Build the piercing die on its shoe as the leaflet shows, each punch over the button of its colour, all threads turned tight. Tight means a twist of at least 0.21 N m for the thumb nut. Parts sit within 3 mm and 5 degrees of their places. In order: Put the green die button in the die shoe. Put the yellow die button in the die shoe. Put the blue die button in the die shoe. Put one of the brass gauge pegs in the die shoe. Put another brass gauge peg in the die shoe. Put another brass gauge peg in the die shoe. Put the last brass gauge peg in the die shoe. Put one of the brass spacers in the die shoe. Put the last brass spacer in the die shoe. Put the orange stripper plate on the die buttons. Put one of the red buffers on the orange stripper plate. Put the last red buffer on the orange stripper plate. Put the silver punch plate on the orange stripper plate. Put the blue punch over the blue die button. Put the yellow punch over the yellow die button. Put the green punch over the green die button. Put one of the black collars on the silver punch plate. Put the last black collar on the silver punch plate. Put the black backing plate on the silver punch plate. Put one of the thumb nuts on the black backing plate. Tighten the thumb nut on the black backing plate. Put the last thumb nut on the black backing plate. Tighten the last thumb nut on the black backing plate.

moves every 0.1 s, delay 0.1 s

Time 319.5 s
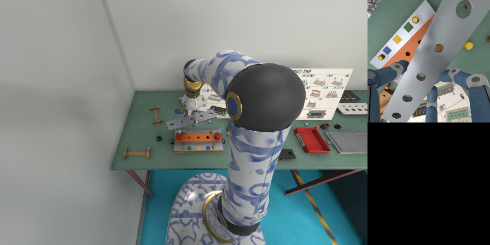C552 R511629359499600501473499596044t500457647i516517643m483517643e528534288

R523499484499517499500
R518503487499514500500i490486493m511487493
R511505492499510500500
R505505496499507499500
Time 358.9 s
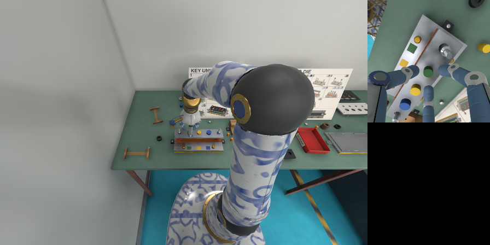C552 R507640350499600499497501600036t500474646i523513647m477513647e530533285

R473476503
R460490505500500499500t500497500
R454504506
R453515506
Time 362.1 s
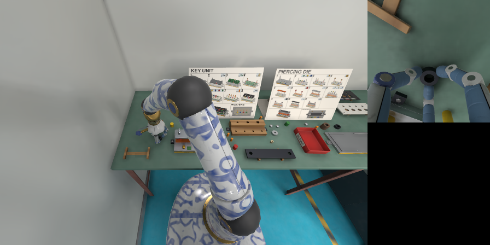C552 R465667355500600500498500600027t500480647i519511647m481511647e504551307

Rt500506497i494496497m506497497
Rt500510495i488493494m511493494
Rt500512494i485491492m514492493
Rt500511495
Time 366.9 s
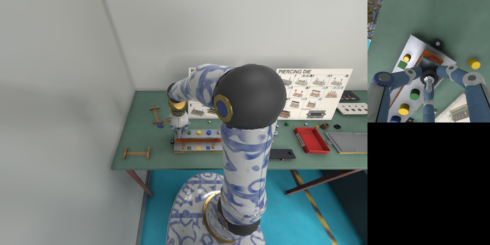C552 R495645350500600501498499600029t500479646i520512646m480511646e524535290

Rm495503500
Rt500496500m497501500
R500498500
R500492500
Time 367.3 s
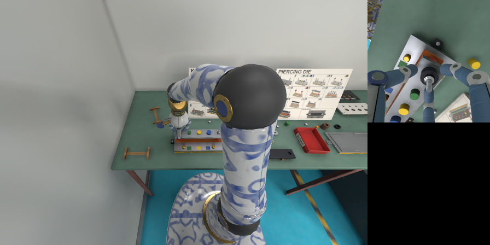C552 R495645350500600501497499600043t500471646i525515646m474515646e524535290

R500484500t500498500i502501500m498501500
R500475500
R500470499
R500477500
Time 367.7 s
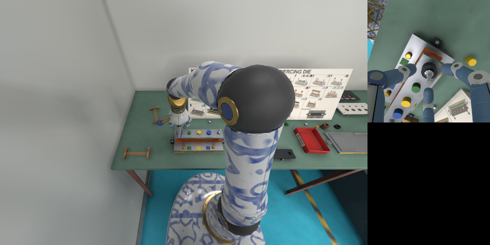C552 R495639350500600501497499600046t500469646i527515646m473515646e526534287

R501488500
hold
R500499500
hold
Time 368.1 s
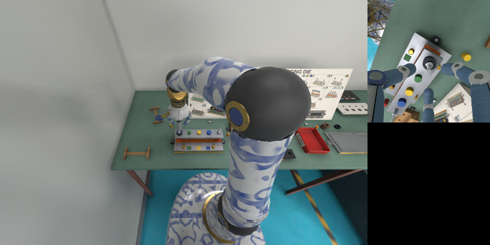C552 R495632350500600501497499600047t500468646i527516646m472516646e527533284

hold
hold
B500496500
B500489500
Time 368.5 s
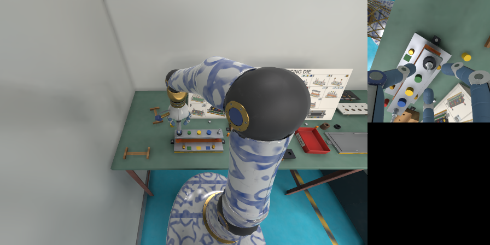C552 R495632350500600501497499600047t500468646i527516646m472516646e527533284

B500480500
B500471500
B500463500
B500457500
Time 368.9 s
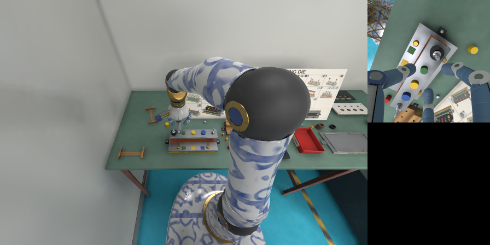C552 R495632350500600501497499600047t500468646i527516646m472516646e525533284

B500452500
B500447500
B500442500
B500439500
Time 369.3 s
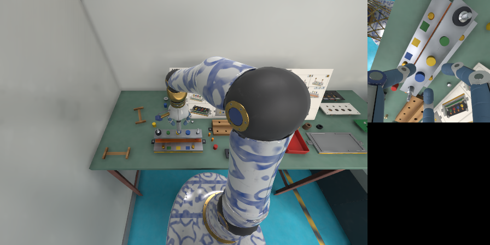C552 R495633350500600501497499600047t500468646i527516646m472516646e524533284

B500437500
B500436501
B500438501
B500440500
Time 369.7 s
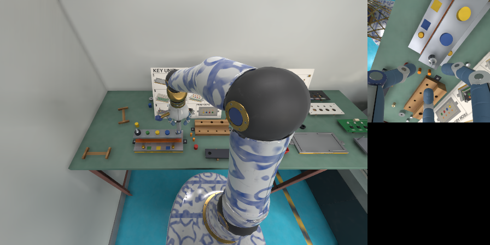C552 R495632350500600501497499600047t500468646i527516646m472516646e524533284

B500443500
B500446500
B500452500
B500457500
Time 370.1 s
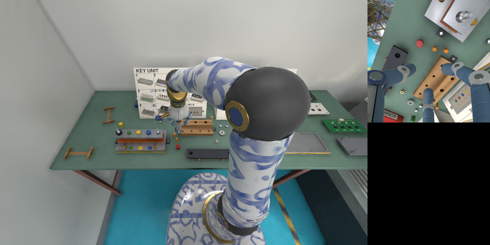C552 R495632350500600501497499600047t500468646i527516646m472516646e524533284

B500465500
B500473500
B500481500
B500489500
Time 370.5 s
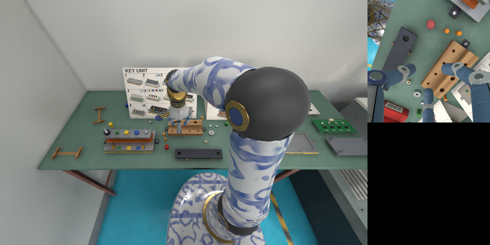C552 R495632350500600501497499600047t500468646i527516646m472516646e526533284

hold
hold
hold
hold
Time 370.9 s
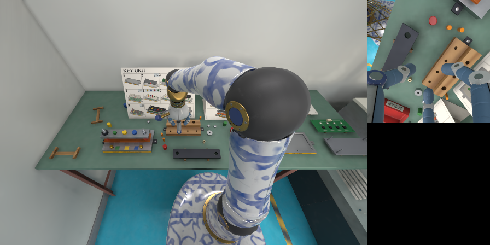C552 R495632350500600501497499600047t500468646i527516646m472516646e527533284

hold
R508500501500499500500
R518501503500497500500
R530502505500496500500
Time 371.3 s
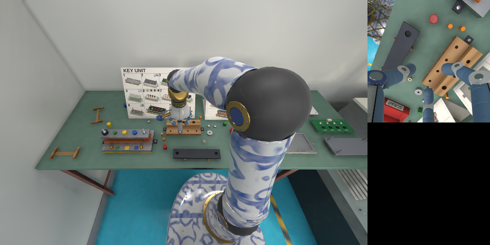C552 R497633350500600501496499600047t500468646i527516646m472516646e527533284

R539503507500494500500
R548503509500493500500
R554503510499492500500
R557504510499492500500
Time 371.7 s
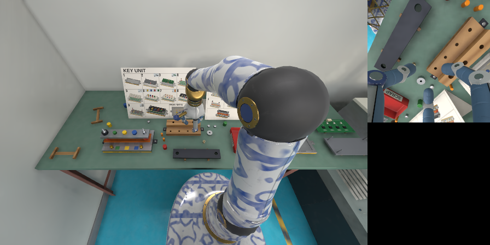C552 R514634353500600501488499599047t500468646i527516646m472516646e531532283

R558504510500491499500
R558504510500491499500
R556504510500491500500
R557504511500492500500
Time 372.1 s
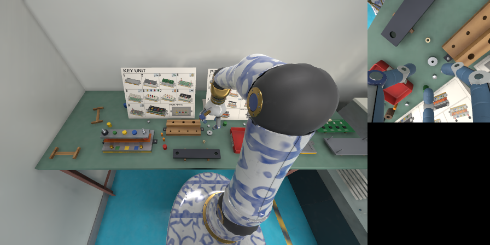C552 R538636357500600500475500597047t500468646i527516646m472516646e536533286

R557503510500492499500
R556504510500491499500
R556504510500491499500
R557504511500492499500
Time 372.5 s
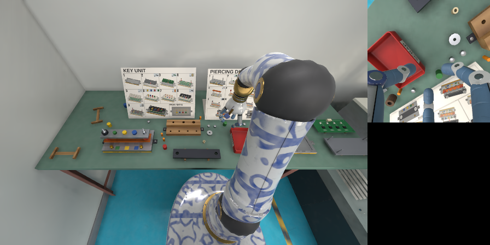C552 R562637362500600500463500593047t500468646i527516646m472516646e541535292

R556503510501492500500
R557504510501491500500
R557504510500491499500
R557504511500492499500
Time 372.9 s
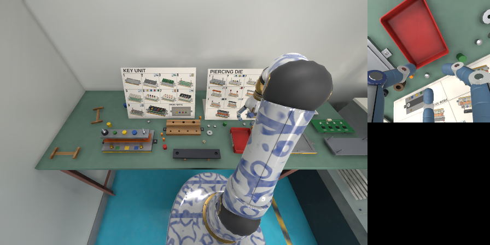C552 R586639366499600500452500588047t500468646i527516646m472516646e550539301

R556504511500492499500
R557504510501492500500
R557504511501491500500
R556504511501491499500
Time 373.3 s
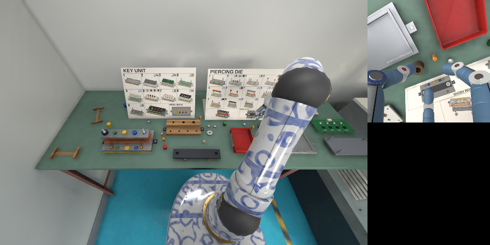C552 R610641370499600500442500581047t500468646i527516646m472516646e562548309

R555505511500492499500
R555510510500492499500
R551516510501492499500
R534525507501494499500
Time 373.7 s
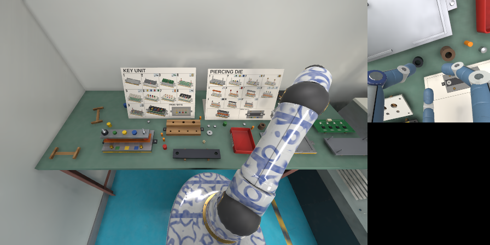C552 R633644374500600499432500573047t500468646i527516646m472516646e577561316

R516532504
R503529502
R500521500
R499510500
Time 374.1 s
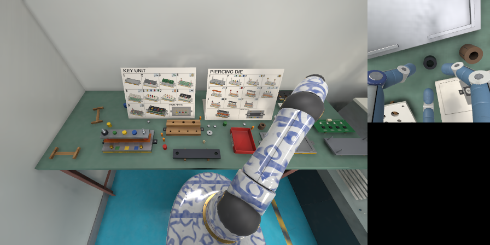C552 R640655376500600500429500571047t500468646i527516646m472516646e584572319

R499503500500499500500
hold
R500500500500500500500
hold
R500506500
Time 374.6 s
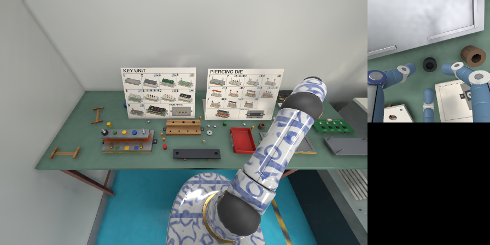C552 R639657376500600500429500570047t500468646i527516646m472516646e585573320

R499512500
R499516500
R499517500t500502500i498499500m502499500
R499515500t500504500i496498500m504498500
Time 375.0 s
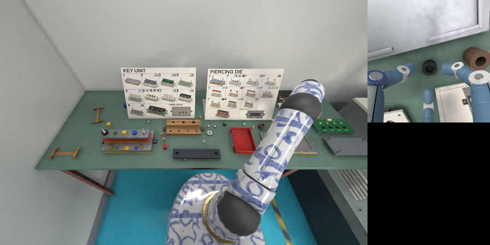C552 R639661376500600500429500570047t500468646i527516646m472516646e585574320

R499513500t500501500i498499500m501500500
R500509500t500504499i494496498m506497499
R500506500t500501500i499500500m501500500
Rt500504499i495497499m505497499
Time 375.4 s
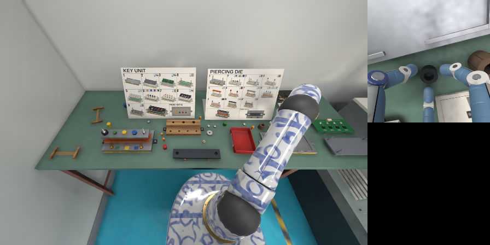C552 R639667376500600500429500570041t500471646i524514646m475514646e586576321

Rt500500501i501501501m499500501
Rt500502499i497498499m503498499
Rt500500501i500500501m500500501
Rt500504501i497498501m503498501
Rt500503501m503499501
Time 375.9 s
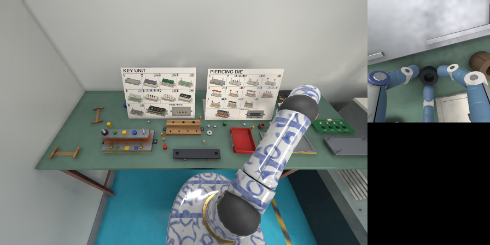C552 R639668376500600500429500570034t500474646i521512646m478512646e586576321

Rt500505500i496498500m504498500
Rt500506500i495497500m505497500
Ri495497500m505497500
Rt500502499i497498499m502499499
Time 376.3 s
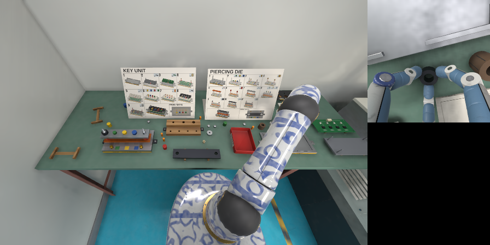C552 R639667376500600500429500570026t500479647i518511647m482510647e586576321

Rt500506497i492495496m507496496
Rt500510495i487492492m512493493
Rt500512495i486491492m514492493
Rt500511495
Rm513493493
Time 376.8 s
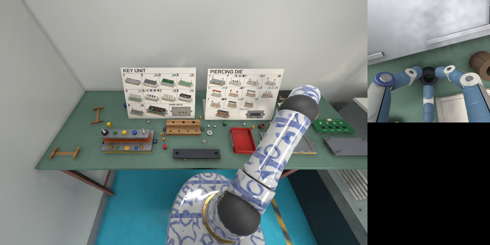C552 R639668376500600500429500570023t500480647i517510647m483509646e586576321

hold
hold
R500496500
R500490500
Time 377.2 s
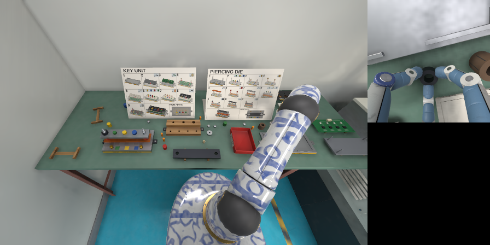C552 R639668376500600500429500570023t500480647i517510647m483509646e586576321

R500478500e495491498
R500466499e493487497
R498455500
R494450499
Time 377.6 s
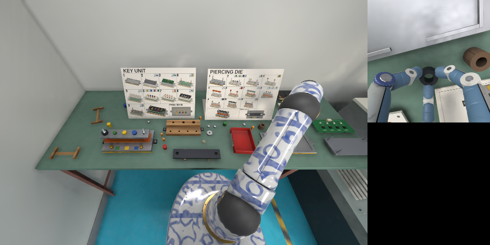C552 R639659376500600500429500570023t500480647i517510647m483509646e584573320

R477460497500499500500m513494494
R460473494500498500500
R449484493500497500500
R446490493
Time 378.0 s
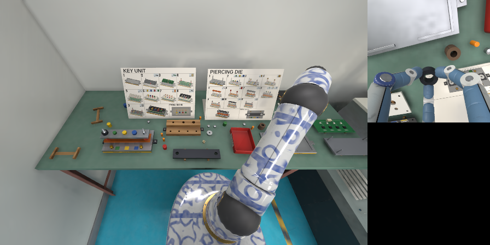C552 R630643374501600500428500569023t500480647i517510647m483509646e576561316

R446494493499498501500
R445495492499497501500
R445495492
R446495493500498501500
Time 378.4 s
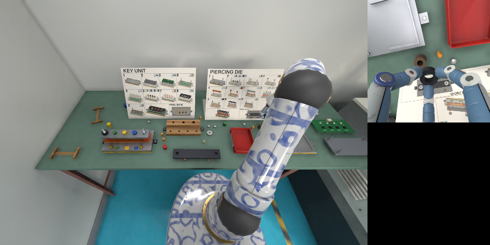C552 R608640371501600500425500567023t500480646i517510647m484509646e563548309

R446495493499498501500
R446494493499497500500
R446494493
R446495493500498501500
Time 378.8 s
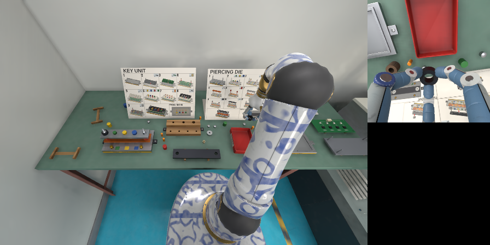C552 R585638368501600500423500564023t500480646i517510647m484509646e552541302

R447495492500498501500
R446495492500497501500
R446495493
R446495493499498500500
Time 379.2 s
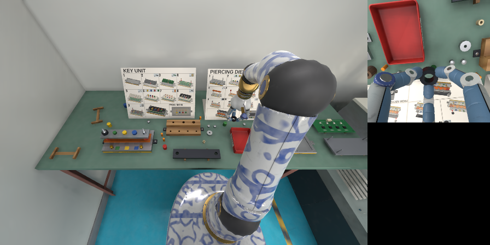C552 R562636365500600501421500562023t500480646i517510647m484509646e544536295

R446494493499497500500
R445494493
R446495493500498501500
R446495493500497501500m513495494
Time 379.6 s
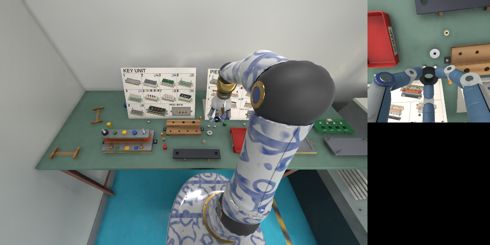C552 R540634362501600500420501559023t500480646i517510647m484509646e538534290

R446494493
R446494493500498501500
R446495493500498501500
R446495493500497500500
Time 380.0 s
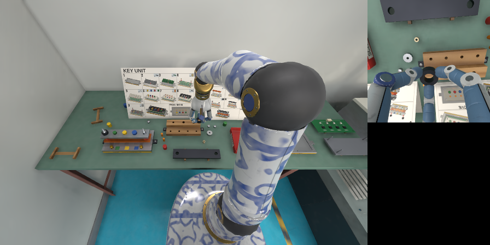C552 R517631359500600500418500557023t500480646i517510647m484510646e534533288

R446495493
R445495493500498501500
R446495493500498501500
R447495493500497501500
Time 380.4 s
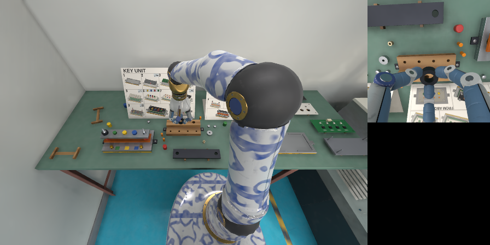C552 R494630356501600500416500554023t500480646i517510647m484510646e528535290

R446495493500497501500
R446495493500498501500
R445496493500498500500
R447499493500498500500
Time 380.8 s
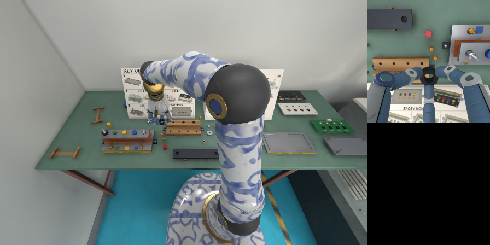C552 R471627353500600500414500551023t500480646i517510647m484510646e520538294

R455506494500498501500e475513508
R465512495500498501500e479512506
R481515497
R493514499
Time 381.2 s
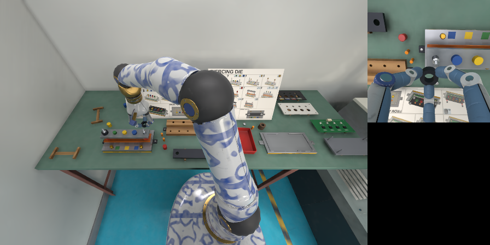C552 R452629351501600499413501549023t500480646i517510647m484510646e510543299

R500509500
R501503500
hold
hold
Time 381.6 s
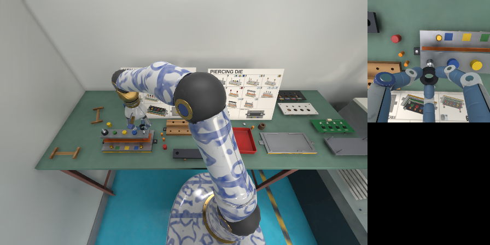C552 R450633350500600499412501548023t500480646i518510647m484510646e508544300

Ri485491492m512494495
R500500500
R499503499
R498507499
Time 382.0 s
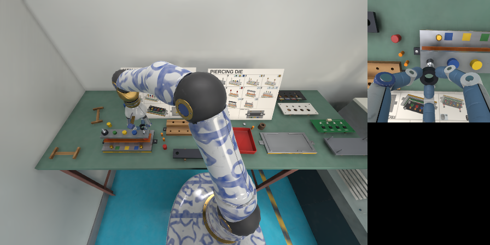C552 R450634350500600500412500548023t500480646i517510647m484510646e508544300

R499511499
R500513499
R500513500
R500511500
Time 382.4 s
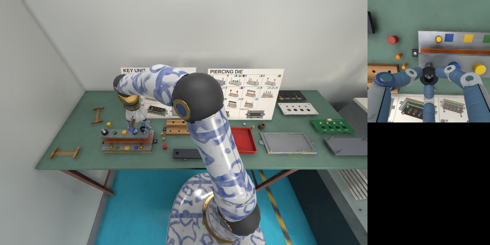C552 R450638350500600500412500548023t500480646i517510647m484510646e507545301

R500510500
R500510500
R500509500
R500508500
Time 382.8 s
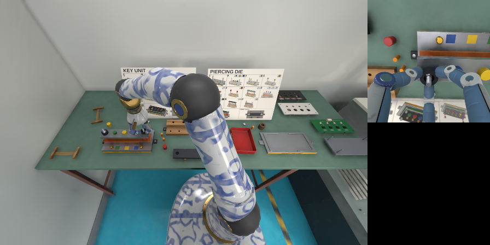C552 R450643350500600500412500548023t500480646i517510647m484510646e506546302

hold
hold
hold
R501500499t500508497i488494494m509495496
Rt500503499i496498498m503498499
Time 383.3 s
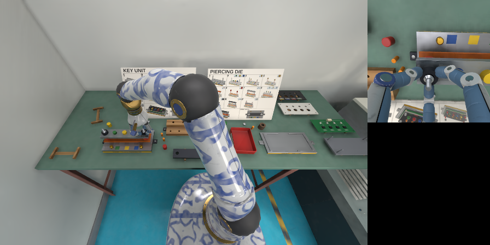C552 R450644350500600500412500548023t500480646i517510647m484510647e506547303

R500500500t500499500i501500500m500501500
Rt500499500i501500500m499501500
Rt500498500i501500500m499501500
Rt500498500i502501500m498501500
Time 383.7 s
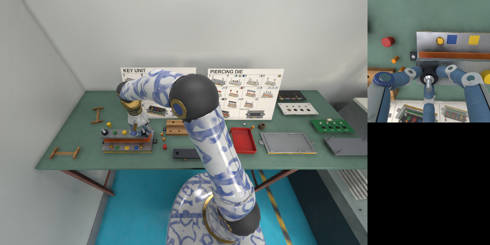C552 R450645350500600500412500548027t500479647i519511647m482511647e506547303

Rt500495500i505503500m495503500
Rt500493500i507504500m493504500
Rt500494500
hold
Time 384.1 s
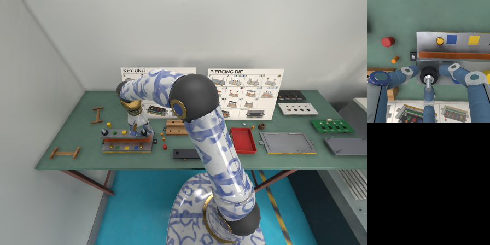C552 R450645350500600500412500548040t500472647i524514647m476514647e506547303

hold
hold
R500498500
R500491500
R501482500t500498500i501500500m498501500
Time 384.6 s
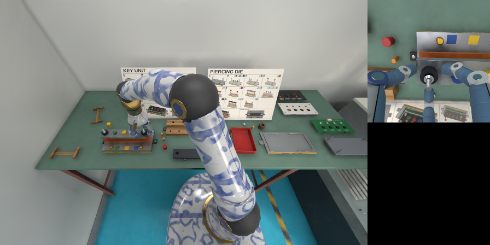C552 R450644350500600500412500548044t500470647i526516647m474515647e506547303

R503471499t500492500i506503500m493503500
R509465499500502500500t500487500i511506500m489506500
R527472498500505500500t500484500i514508500m486508500
R546485496500508500500t500485499i513508499m487508499
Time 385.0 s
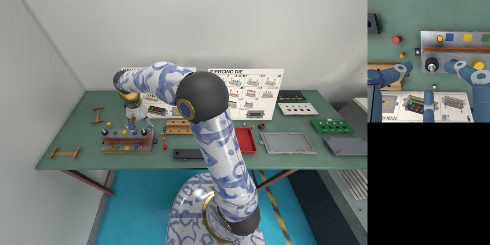C552 R453632350500600500413500550063t500460647i534519647m466520647e509544299

R556496495500509500500i509505499m491505499
R557502495500509500500t500496500
R558505495500509499500
R558505495499509499500
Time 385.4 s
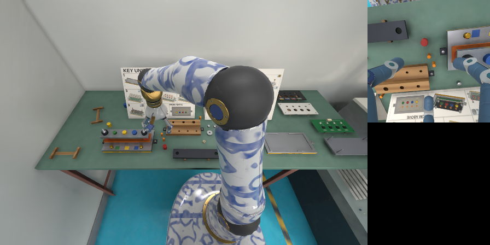C552 R475631348499600501420499561087t500448646i544526646m456526646e521536290

R557505495499509499500
R557505495500509499500
R557505494500509499500
R558505494499509500500
